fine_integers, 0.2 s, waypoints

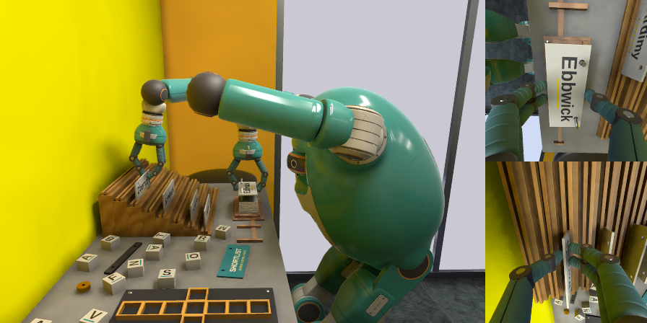R 594 -35 140, 16 -1 -99, -99 5 -16, 6, tips 0 -12 145, 12 11 147, -12 10 147. L 295 -67 79, 0 0 -100, 100 -7 0, 54, tips 0 36 146, 12 -35 147, -12 -35 147. Base. Camera 367 946 414, -5 -97 -24, -100 6 -1
59391,-3459,14003,-20860,21906,-1838,574,0,-1221,14515,1151,1079,14686,-1151,1046,14654,29453,-6738,7923,-22971,-21421,-52,5426,0,3619,14557,1152,-3499,14659,-1151,-3535,14673,0,0,0

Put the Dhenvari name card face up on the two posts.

59401,-3466,14019,-20859,21910,-1840,0,0,-821,14515,1152,479,14686,-1151,546,14654,29458,-6732,6623,-22874,-21509,-170,5146,0,3460,14546,1151,-3312,14627,-1152,-3487,14673,-18,-21,0
